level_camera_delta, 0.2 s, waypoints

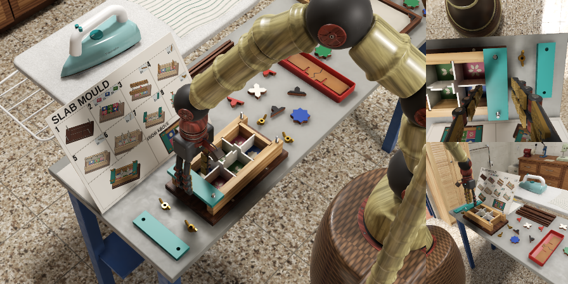R -48 1259 889, 0 100 0, -68 -1 -73, 58. Base. Camera 2207, 0 78 62, 100 0 0

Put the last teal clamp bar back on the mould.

R493482490500500500504 B500500500
